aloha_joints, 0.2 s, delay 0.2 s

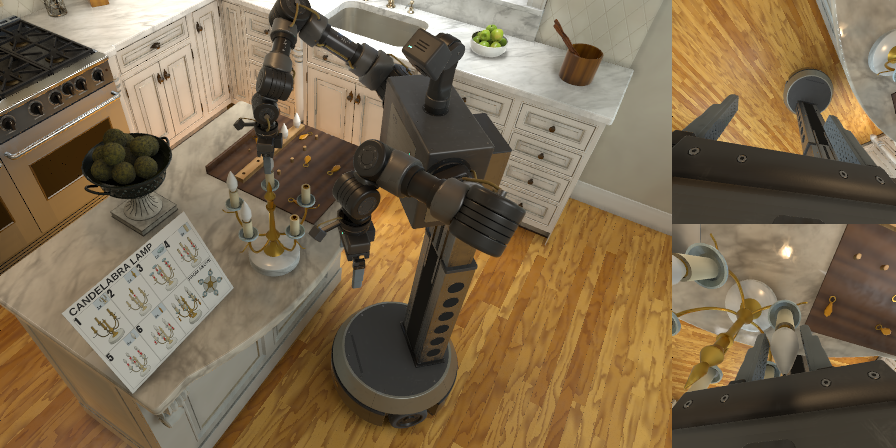R joints 125 20 -123 113 -59 22 13, 486 -167 306, 1 0 -100, -23 -97 0, 41. L joints 159 50 -131 131 -78 41 159, 360 361 441, 0 0 -100, 0 -100 0, 110. Torso joints 919. Base. Camera 582 1066 1341, -17 -67 -73, -98 21 4
[2.774, 0.880, -2.279, 2.286, -1.366, 0.713, 2.784, 1.00, 2.183, 0.352, -2.152, 1.977, -1.031, 0.384, 0.226, 0.37, 0.919, 0.000, 0.000, 0.000]

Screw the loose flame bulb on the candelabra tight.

[2.774, 0.880, -2.279, 2.286, -1.367, 0.713, 2.784, 1.00, 2.221, 0.333, -2.217, 1.981, -0.958, 0.404, -0.665, 0.37, 0.919, 0.000, 0.000, 0.000]
